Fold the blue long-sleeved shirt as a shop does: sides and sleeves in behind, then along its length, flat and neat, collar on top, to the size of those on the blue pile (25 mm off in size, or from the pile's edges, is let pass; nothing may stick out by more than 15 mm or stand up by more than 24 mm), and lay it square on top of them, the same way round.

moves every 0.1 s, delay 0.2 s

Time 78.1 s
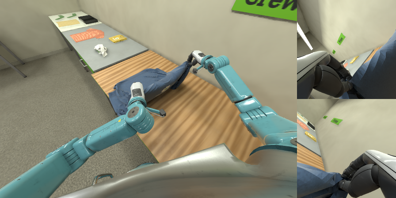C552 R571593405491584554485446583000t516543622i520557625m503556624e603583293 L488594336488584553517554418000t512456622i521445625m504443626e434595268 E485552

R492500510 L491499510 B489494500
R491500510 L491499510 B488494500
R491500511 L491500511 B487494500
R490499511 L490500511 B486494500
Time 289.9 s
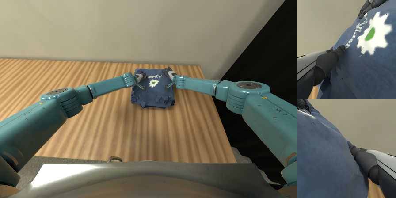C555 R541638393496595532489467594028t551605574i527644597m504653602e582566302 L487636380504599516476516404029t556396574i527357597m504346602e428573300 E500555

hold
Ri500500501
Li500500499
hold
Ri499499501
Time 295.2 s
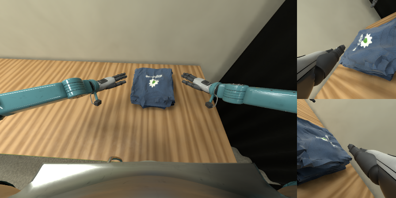C555 R564612345487595528458469585030t555604574i527644597m505653602e630543267 L454612345516596523447528420030t556396574i527357597m504345600e377554272 E500555

R509500472499495501500 L487500476500506499500
R506501480 L490500481500505500500
R505501486500498500500 L493500487500503500500
R503501492 L497500493
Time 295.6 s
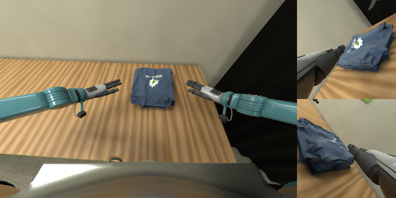C555 R569612331484595527451469581030t555604574i527644597m505653602e635541253 L447612333520595523439530426030t556396574i527357597m504345600e371549260 E500555

R500500497499499500500 L499501498499501500500
hold
L500500501500500500500
hold
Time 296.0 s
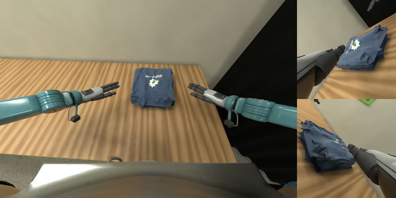C555 R570612327484595526449469580030t555604574i527644597m505653602e636541249 L445612329520595522437530428030t556396574i527357597m504345600e370547257 E500555

hold
hold
R497501505500501500500
R494501511500503500500
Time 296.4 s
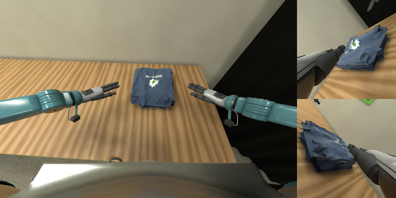C555 R570612327483595526449469580030t555604574i527644597m505653602e636541249 L445612329520595522437530428030t556396574i527357597m504345600e370547257 E500555

R488501517500505500500e494503523
R484502522500507500500e491504530
R481502526501508500500e488506534
R479504528501509500500
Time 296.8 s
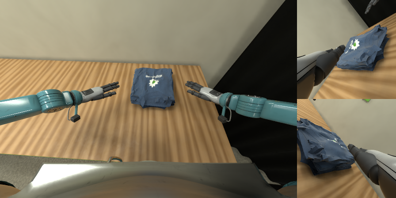C555 R566612332485595526453469583030t555604574i527644597m505653602e635542255 L445612329520595522437530428030t556396574i527357597m504345600e370547257 E500555

R477505529501509500500
R477506528500509500500
R477506526500509500500
R477506525500509500500
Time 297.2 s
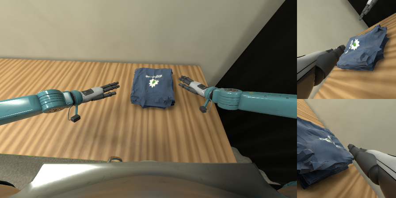C555 R558615344488595529464469588030t555604574i527644597m505653602e628545270 L445612329520595522437530428030t556396574i527357597m504345600e370547257 E500555

R475507525501509500500
R473509526501508499500e470511531
R471510526501507499500e467511530
R470511526501507500500e465513527
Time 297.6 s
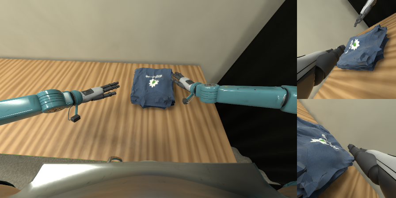C555 R547618355492595530476469592030t555604574i527644597m505653602e618551283 L445612329520595522437530428030t556396574i527357597m504345600e370547257 E500555

R472513523501507500500e465515522
R475513520502507500500e467515518
R482514515501507500500
R488515510501506500500
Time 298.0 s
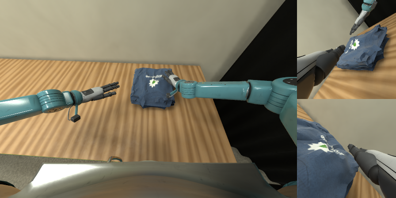C555 R536623366496595531486468594030t555604574i527644597m505653602e604556295 L445612330520595522437530428030t556396574i527357597m504345600e370547257 E500555

R494515505501504500500
R497515502
R499515501
R500514501
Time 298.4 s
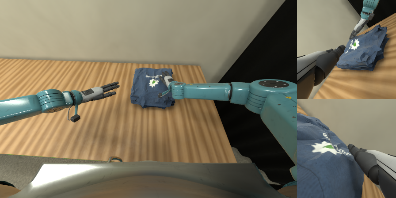C555 R531629369498595532493468594030t555604574i527644597m505653602e594562299 L445612329520595522437530428030t556396574i527357597m504345600e370547257 E500555

R500511500
R500507501
hold
hold
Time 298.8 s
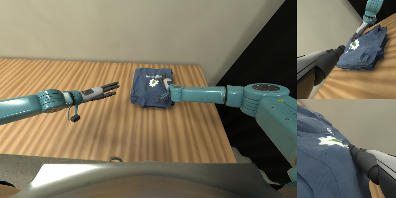C555 R531634370498594533493467594030t555604574i527644597m505653602e592565298 L445612329520595522437530428030t556396574i527357597m504345600e370547257 E500555

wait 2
R500502500
R500504499
R499506499
R499506500
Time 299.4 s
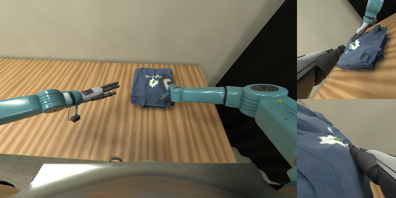C555 R531635370498594533493467594030t555604574i527644597m505653602e592566298 L445612329520595522437530428030t556396574i527357597m504345600e370547257 E500555

R500506500
R500506500e498499501
R500507500m499500501
R500506500i499499501
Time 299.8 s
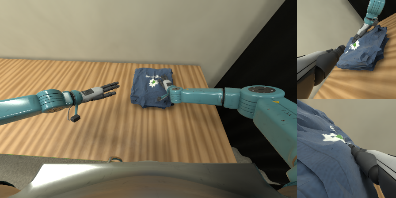C555 R531637370498594533493467594030t555604574i527644596m505654601e591567298 L445612329520595522437530428030t556396574i527357597m504345600e370547257 E500555

R499507499499499500500
R499507499m500498502
R500509499i500498502
R500508499t501500500m500497502
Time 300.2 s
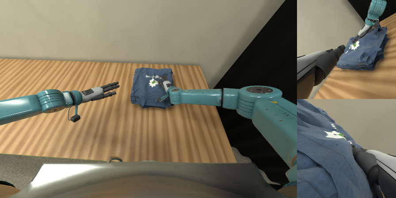C555 R531639370498594533493467594031t555604574i526644596m504655600e590568298 L445612330520595522437530428030t556396574i527357597m504345600e370547257 E500555

Ri501497503
R500500500499500500500m501496504
Rt502499501i501496504m501496505
Ri501497504m501496505
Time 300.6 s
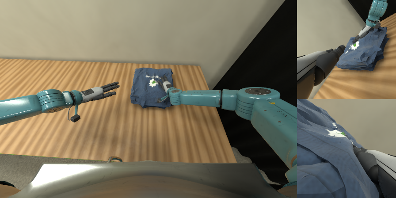C555 R531640370497594534493466594031t556604574i526645595m504655599e590569298 L445612330520595522437530428030t556396574i527357597m504345600e370547257 E500555

Rt502499501i501497504m500496505
hold
hold
hold
R500497498497500499500t499500501
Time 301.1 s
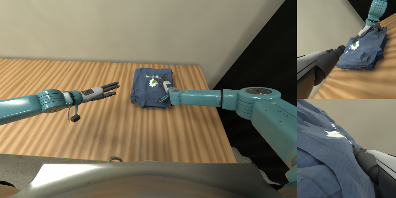C555 R531639370497594535493465594030t558603574i527643597m505653602e590569298 L445612329520595522437530428030t556396574i527357597m504345600e370547257 E500555

R500490497496500499500t498500501
R500483498i500498503
R501479498497500499500t498500500
R501476499t499501499i499500500m500500501
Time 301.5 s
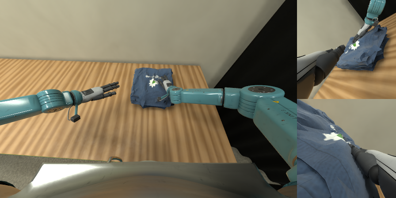C555 R531635369498595532493468594028t556603575i527642599m504651604e592566298 L445612329520595522437530428030t556396574i527357597m504345600e370547257 E500555

R500476499498499500500t500501499i500502497m500502498e506482504
R500477499497500500500m500502497
R500477499m500500499
R500480499498500500500m500499500
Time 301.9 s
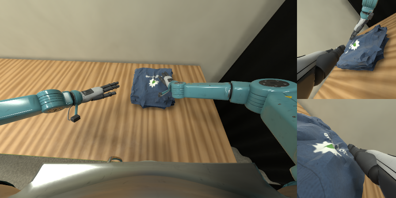C555 R531627369498596529492470595028t556604574i527643598m504652605e594561299 L445612329520595522437530428030t556396574i527357597m504345600e370547257 E500555

R501484499t501500500m500499500
R500491499m500504494
Rt499500500
hold
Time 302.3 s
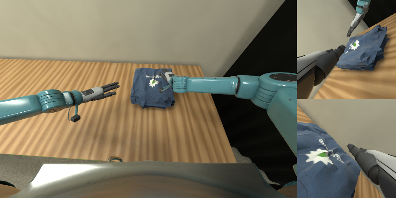C555 R531619368498596527492473596027t557604574i527644596m505647609e596556300 L445612330520595522437530428030t556396574i527357597m504345600e370547257 E500555

hold
hold
R503500506m500499500
R507500513m500503496
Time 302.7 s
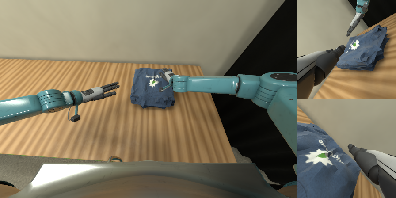C555 R531619368498596527492473596028t555604574i527644596m505650606e596556300 L445612330520595522437530428030t556396574i527357597m504345600e370547257 E500555

R511501521501501500500
R514503526e496498503
R515505527502501500500e494499504
R514506526502501500500
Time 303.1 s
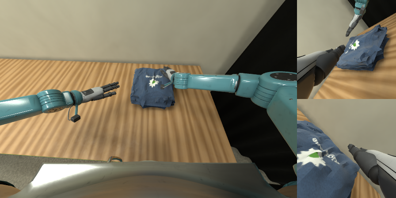C555 R534619374498596528493472596028t555604574i527644596m505650607e596555300 L445612330520595522437530428030t556396574i527357597m504345600e370547257 E500555

R512508522502501500500
R511508519502501500500
R509509515502501500500
R507510512502501500500
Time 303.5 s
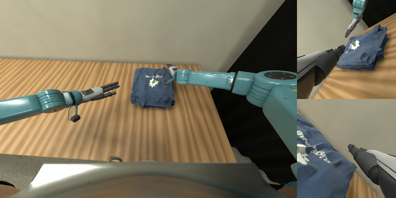C555 R540622385499595530494470595028t555604574i527644596m505650606e593556301 L445612329520595522437530428030t556396574i527357597m504345600e370547257 E500555

R504512507
R502512504501501500500
R500515501
R500520500
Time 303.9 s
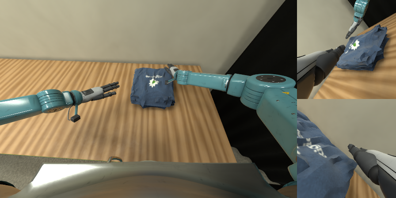C555 R543627389499595532495468595028t555604574i527644596m505650606e590559302 L445612329520595522437530428030t556396574i527357597m504345600e370547257 E500555

R500524500
R500525500e489513498
R500521500e490511499
R500515500m500504495e493508499
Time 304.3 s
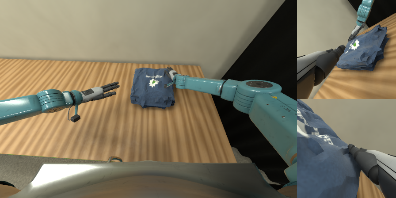C555 R543635389499595532496468595028t555604574i527644596m504650606e587564301 L445612329520595522437530428030t556396574i527357597m504345600e370547257 E500555

R500509499m500500499e496505499
R501505499500500500500i500499502m500501498e499502499
R501504499m500501497
Rt501500501i499497503m500501496
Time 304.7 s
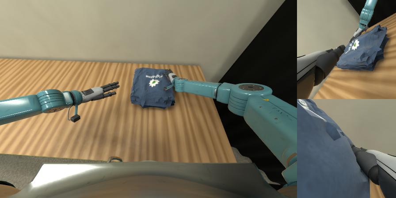C555 R542640390499594533496467594029t555604574i527645595m504651605e584568301 L445612330520595522437530428030t556396574i527357597m504345600e370547257 E500555

Ri500499501m500502495
Ri500498502m500503492
Rt501499501i500497503m500503494
Ri499496504m500502500
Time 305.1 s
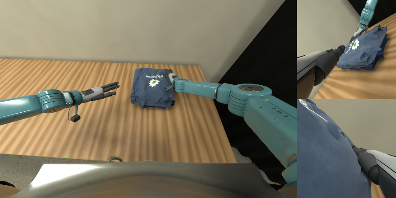C555 R542640390499594534496466594030t555604574i527645595m504652601e584568300 L445612329520595522437530428030t556396574i527357597m504345600e370547257 E500555

Ri499496504m500499504
Rm500500502
Ri500497504m500498503
R501501499i500497504
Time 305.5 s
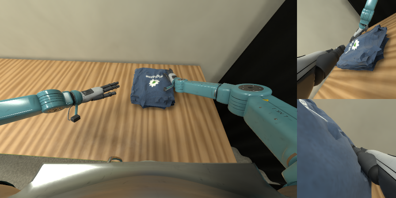C555 R542640390499594533496467594030t556604574i527644596m504655600e584568300 L445612329520595522437530428030t556396574i527357597m504345600e370547257 E500555

R501497499
R501491499
R500484499
R500479499
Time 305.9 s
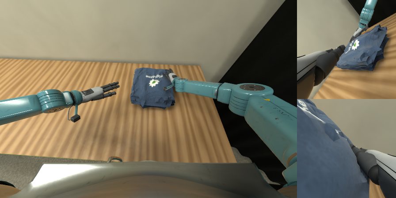C555 R543639389499594533496467594030t556604575i527643597m504654602e585567300 L445612329520595522437530428030t556396574i527357597m504345600e370547257 E500555

R500479498t499500500
R500483497i500501499
R500490494i500502497
R499495490500501500500
